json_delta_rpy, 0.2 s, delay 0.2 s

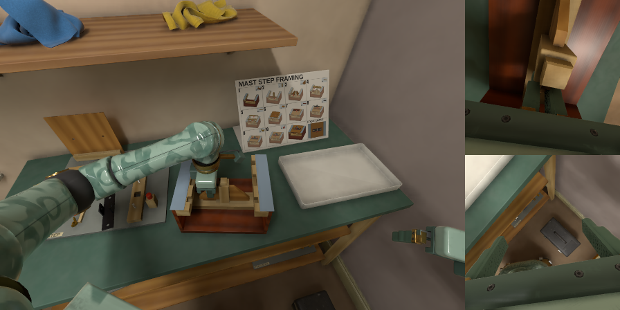R 441 -311 143, 42 1 -91, 0 -100 -1, 110. L 449 205 76, 0 0 -100, -94 -33 0, 8. Base. Head 20 46. Camera 149 27 587, 65 24 -72, 34 -94 0

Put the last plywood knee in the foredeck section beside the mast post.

{"left": {"position": {"x": -0.1, "y": -0.2, "z": -5.2}, "grip": 0.00}}
